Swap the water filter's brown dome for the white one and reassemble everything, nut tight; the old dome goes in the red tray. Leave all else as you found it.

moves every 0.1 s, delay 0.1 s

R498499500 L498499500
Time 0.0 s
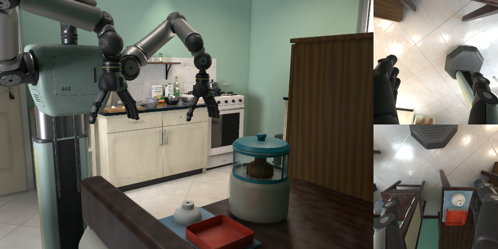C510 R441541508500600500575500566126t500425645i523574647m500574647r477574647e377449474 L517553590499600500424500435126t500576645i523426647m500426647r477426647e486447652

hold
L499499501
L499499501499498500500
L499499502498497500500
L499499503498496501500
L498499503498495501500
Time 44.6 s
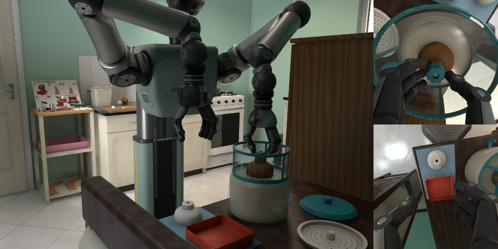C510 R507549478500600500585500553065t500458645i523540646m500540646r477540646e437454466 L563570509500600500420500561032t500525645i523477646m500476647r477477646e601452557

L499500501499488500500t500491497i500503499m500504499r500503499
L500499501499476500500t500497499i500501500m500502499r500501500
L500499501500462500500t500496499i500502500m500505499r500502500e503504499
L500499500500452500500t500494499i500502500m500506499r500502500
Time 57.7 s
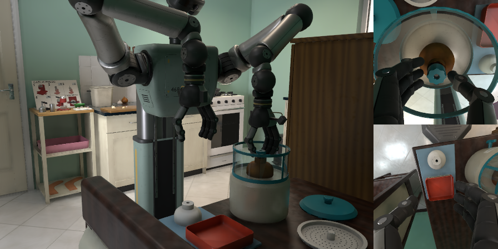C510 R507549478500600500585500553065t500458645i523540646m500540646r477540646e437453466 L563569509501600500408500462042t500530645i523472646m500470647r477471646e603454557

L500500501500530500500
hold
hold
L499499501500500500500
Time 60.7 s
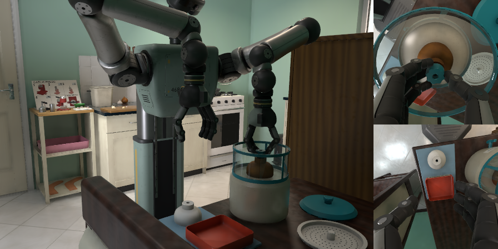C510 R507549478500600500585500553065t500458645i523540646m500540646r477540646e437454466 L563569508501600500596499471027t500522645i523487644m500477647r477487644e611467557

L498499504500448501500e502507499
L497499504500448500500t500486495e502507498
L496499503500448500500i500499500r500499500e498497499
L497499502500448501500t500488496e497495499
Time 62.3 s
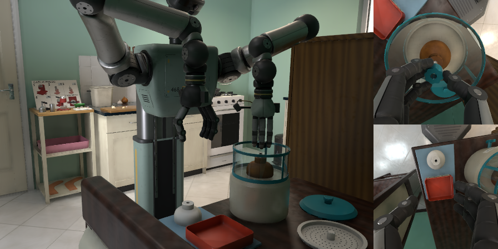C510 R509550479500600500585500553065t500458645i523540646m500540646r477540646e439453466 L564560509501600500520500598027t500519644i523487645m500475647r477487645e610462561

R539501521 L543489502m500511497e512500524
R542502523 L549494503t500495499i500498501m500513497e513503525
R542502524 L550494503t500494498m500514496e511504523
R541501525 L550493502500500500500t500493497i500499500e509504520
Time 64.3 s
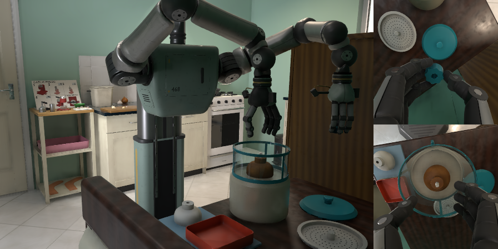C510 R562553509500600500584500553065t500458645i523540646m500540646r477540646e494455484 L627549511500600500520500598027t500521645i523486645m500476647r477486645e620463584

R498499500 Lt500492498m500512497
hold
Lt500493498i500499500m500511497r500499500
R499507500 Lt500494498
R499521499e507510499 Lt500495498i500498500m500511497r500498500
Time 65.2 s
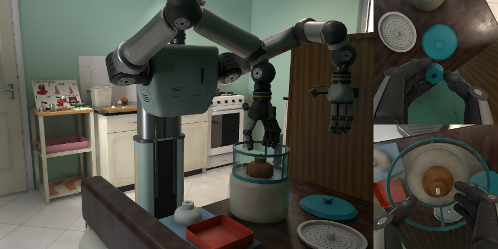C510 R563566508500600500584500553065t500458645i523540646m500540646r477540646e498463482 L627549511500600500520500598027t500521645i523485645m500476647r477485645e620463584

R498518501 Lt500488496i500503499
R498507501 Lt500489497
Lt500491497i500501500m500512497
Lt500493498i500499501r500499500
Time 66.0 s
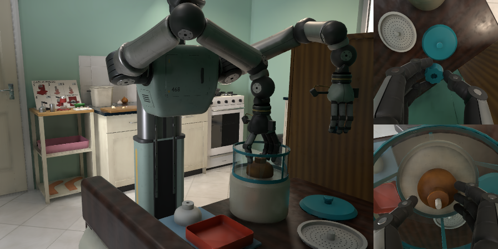C510 R563575508500600500584500553062t500460645i523540646m500539647r477540646e500468481 L627549511500600500520500598027t500520645i523486646m500476648r477486645e620463584

Rt500512500m500491499 Lm500509498
Rt500511499m500492499 Lr500499500
Rt500511499m500493499 Lt500494498m500510497
Rt500511499m500492499 Lt500493498i500501500m500511497r500501500
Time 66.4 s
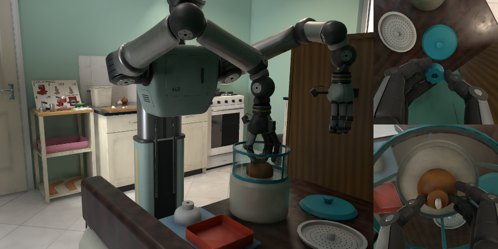C510 R563575508500600500584500553037t500474645i523540646m500529646r477540646e500468481 L626549511500600500520500598028t500522645i523484646m500476648r477484646e620463584

Rt500511499 Lt500492498
Lm500512497
Rt500511498
Rt500511498 Lt500494498m500510497
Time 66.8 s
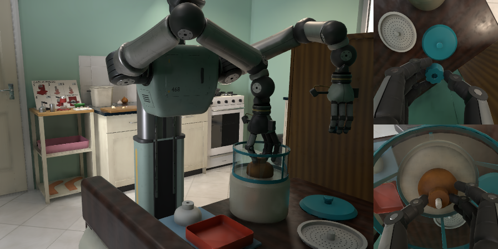C510 R563575508500600500585500553033t500480646i523540646m500530647r477540646e500468481 L626549511500600500520500598027t500521645i523485646m500476648r477485646e620463584

Rm500490498 Lt500495498r500499500
Lt500496499i500499500m500509497
R499494501 Lm500508498
R499482501 Lt500495498m500510497
R499468501e493480506 Lt500493498
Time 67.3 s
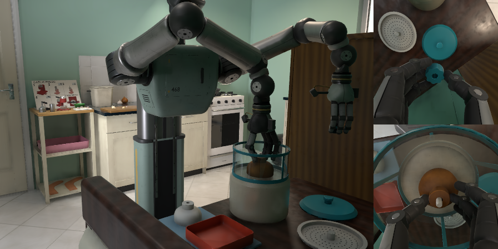C510 R562573508500600500585500553033t500481647i523540646m500531647r477540646e500468481 L627549511500600500520500598028t500522645i523484646m500476647r477484646e620463584

R499456501 L498498501i500501500r500501500
R498450500 Lt500492498m500511497
R496451498
R491461491
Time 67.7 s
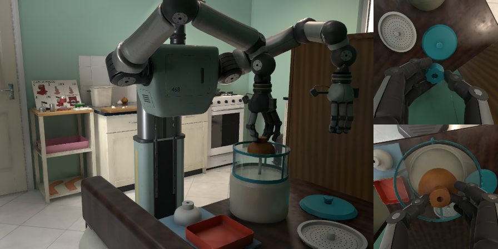C510 R562555507501600500584500554032t500482646i523540646m500531647r477540646e495458484 L627549511500600500520500598027t500521645i523485646m500476647r477485646e620463584

R485474482 Lm500510497
R478487472e476491489 Lt500494498
R472494463e471494484 Li500499500m500509497r500499500
R468498459e468498481 Lt500495498
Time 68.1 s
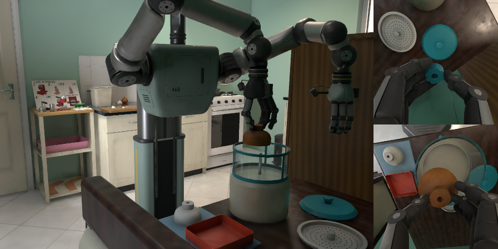C510 R556545498500600500584500554032t500482646i523540646m500531647r477540646e486451481 L627549511500600500520500598027t500521645i523485646m500476647r477485646e620463584

R467499458e468499483 Lm500509498
R468503460e470502484 Lt500494498m500511497
R472510464e476507484 Lt500492498i500502500m500512497r500501500
R475522468e483513484 Lt500490497m500513496r500502499
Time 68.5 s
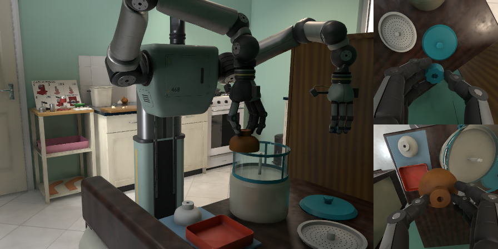C510 R542547479501600500585499553032t500482646i523540646m500531647r477540646e471450473 L626549511500600500520500598027t500521645i523484646m500476647r477484646e620463584

R479535473e489519484
R482542476e493523484 Lt500491497m500511497
R483544477e495525484 Lt500493498
R482544478e494526484 Li500499500r500499500
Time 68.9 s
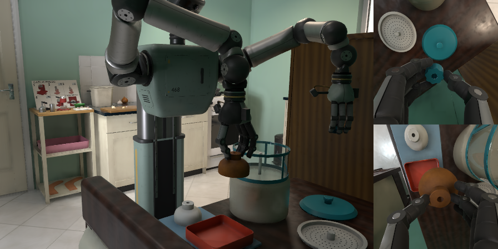C510 R534563467500600500585500553032t500482646i523540646m500531647r477540646e465458466 L627549511500600500520500598027t500521645i523486646m500476647r477486645e620463584

R482543479e496526486 Lt500494498m500510497
R484543480
R486543482e497536486 Lm500511497
R490538488e498535488 Lt500493498m500512497
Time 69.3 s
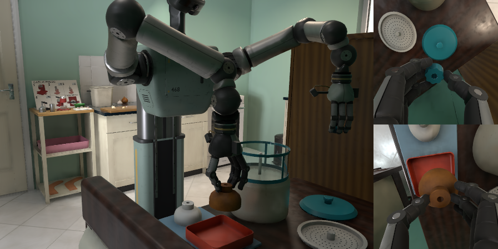C510 R527583458500600500584500554032t500482646i523540646m500531647r477540646e462469459 L626549511500600500520500598027t500521645i523485646m500476647r477485645e620463584

R494530494e501524493 Lr500501500
R497519498e504514497 Lt500492498i500501500
Re503506499
Lt500493498
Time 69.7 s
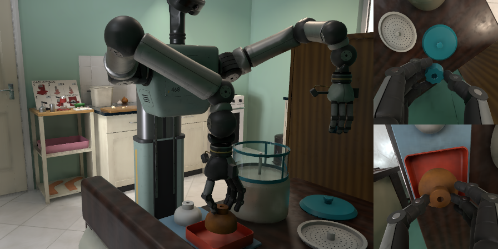C510 R524595455500600500584500553032t500482646i523540646m500531647r477540646e462480456 L626549511500600500520500598027t500521645i523485646m500476647r477486645e620463584

R500498501 Lt500494498i500499500m500511497r500499500
Lt500495498m500510497
R498505501 Lt500496499r500498501
R496517504
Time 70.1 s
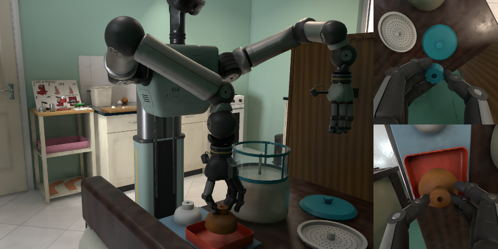C510 R525595455500600500584500554032t500482646i523540646m500531647r477540646e462481456 L626549511500600500520500598027t500521645i523485646m500476647r477485645e620463584

R496525505 Lt500493498m500512497r500500501
R498525503 Lr500501500
R499517501
R498507501 Lm500510498
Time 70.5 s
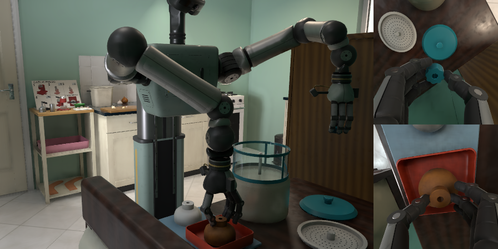C510 R524606456500600500585500553032t500482646i523540646m500531647r477540646e464487455 L626549511500600500520500598027t500521645i523485646m500477647r477485646e620463584

R498500500 Lt500494498
Lm500509497r500499500
Lt500495498m500509497
Rt500491500m500508500 Lt500495499i500499500
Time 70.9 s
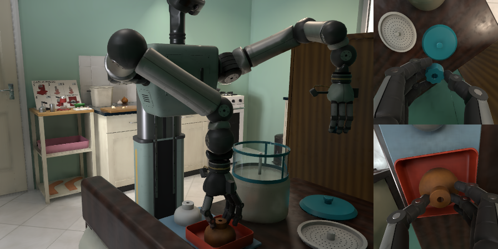C510 R524606456500600500585500553032t500482646i523540646m500531647r477540646e464488455 L626549511500600500520500598027t500521645i523485646m500476647r477484646e620463584

Rt500492499 Lm500510497
Rm500509500 Lt500493498i500501500m500511497r500501500
R499500501t500491499m500504500 Lt500492497
Rt500490500m500499500
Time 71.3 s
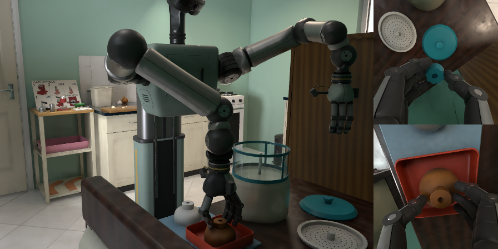C510 R524607456500600500585500553047t500475646i523540646m500539647r477540646e464488455 L626549511500600500520500598027t500522646i523485646m500477647r477484646e620463584

Rt500489500m500498500 Lm500510498
Rt500489499
Rt500493499 Lt500494498i500499500
hold
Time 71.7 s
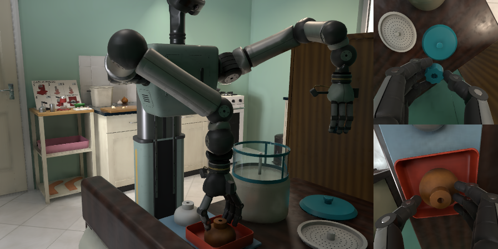C510 R524607457500600500584500553058t500463645i523540646m500538647r477540646e464489455 L626549511500600500520500598027t500521645i523485646m500476648r477485646e620463584

Lt500495499m500511497
Lm500512497
Lt500494499
Lm500511497
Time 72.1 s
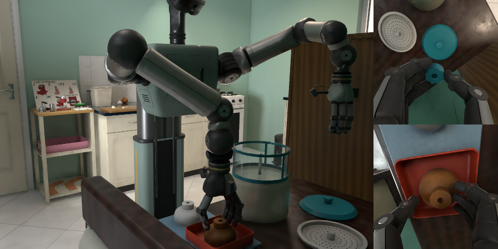C510 R524607457500600500584500553060t500461645i523540646m500538647r477540646e464489455 L626549511500600500520500598027t500521645i523485646m500476648r477485646e620463584

R499494501
R498483501 Lt500495498m500509497r500499500
R495476505 Li500499500m500508497
R491477512 Lt500496499m500507498r500498500
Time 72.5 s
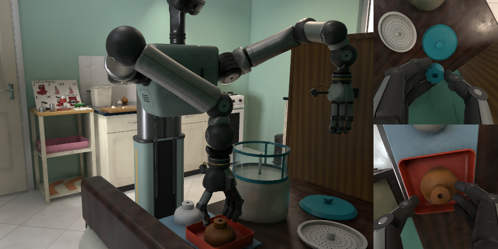C510 R523602457500600500584500553060t500461645i523540646m500538647r477540646e463487455 L627549511500600500520500598027t500522646i523485646m500477648r477485646e620463584

R486483521 Lt500495499m500508498r500499500
R479491530 Lt500492498i500501500m500511497r500501500
R475497536 Lt500491497r500502499
R473500538
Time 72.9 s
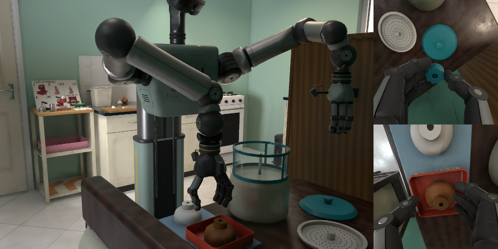C510 R516596467500600500585500553060t500461645i523540646m500538647r477540646e456482454 L626549511500600500520500598027t500521646i523484646m500476647r477484646e620463584

R473500539e491499499 Lm500510498
R474500537e495499500 Lt500493498
R478500531e497501500 Lt500494498
R483500524 Lm500511497r500499500
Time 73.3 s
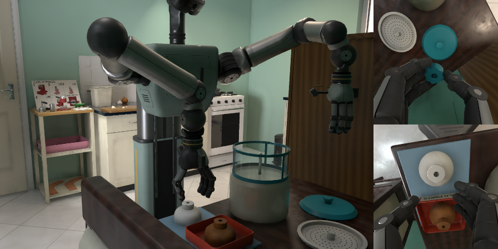C510 R505596483500600500585500553060t500461645i523540646m500538647r477540646e452482454 L626549511500600500520500598027t500521645i523485646m500476648r477485645e620463584

R489500516 Lm500510497
R495500507 Lr500499501
Lm500512497
R499499500
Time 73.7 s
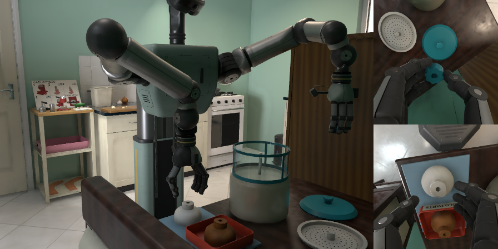C510 R501596489500600500585500553060t500461645i523540646m500538647r477540646e451482454 L626549511500600500520500598027t500521645i523485646m500476648r477484646e620463584

Lm500511497r500501500
R499506501
R500519501
R500525501
R500523501e501526496 Lt500495499i500499500m500510497r500499500
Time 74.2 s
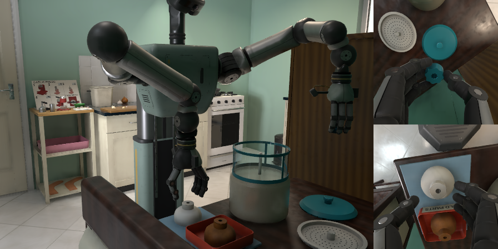C510 R502600489500600500585500553060t500461645i523540646m500538647r477540646e452486453 L626549511500600500520500598027t500521645i523485646m500476648r477485646e620463584

R499516501e498523497
Re499511499 Lm500509497
hold
R499499501
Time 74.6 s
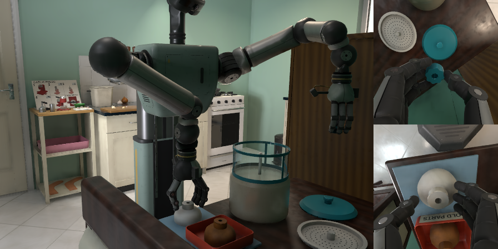C510 R502607489500600500585500553060t500461645i523540646m500538647r477540646e453494452 L626549511500600500520500598027t500522646i523484646m500476647r477484646e620463584

Lt500494498m500510497
Rt500510501m500493501
Rt500511500m500490499 Lt500493498i500501500m500511497r500501500
Rt500511500m500490499
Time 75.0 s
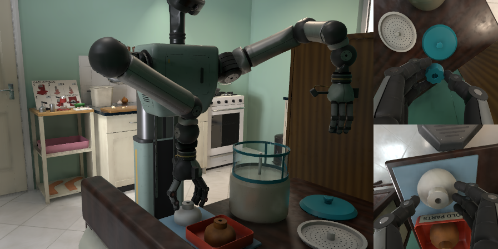C510 R502607489500600500585500553053t500465645i523540646m500535647r477540646e453494452 L626549511500600500520500598027t500521645i523484646m500476647r477484646e620463584

Rt500512499m500490498
Rt500511499m500491498 Lm500510498
Rt500511499m500491498
Rt500510499m500491498
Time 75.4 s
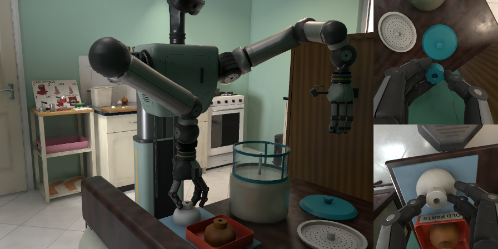C510 R502607489500600500585500553034t500475645i523540646m500527646r477540646e453494452 L626549511500600500520500598027t500521645i523485646m500476648r477485646e620463584

Rt500510500 Lt500495498i500499500m500509497r500499500
Rt500510499
Rt500511498 Lt500496499m500508498
Rm500489497 Lt500495498m500510497
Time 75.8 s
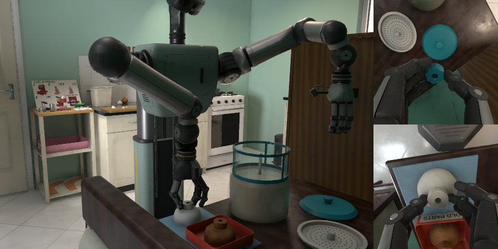C510 R502607489500600500585500553033t500478646i523540646m500529646r477540646e453493452 L626549511500600500520500598027t500522645i523484646m500476647r477484646e620463584

Rm500488497 Lt500492498i500501500m500511497r500501500
Lt500491497r500502499
Li500502499m500512496
R499498500 Lm500512497
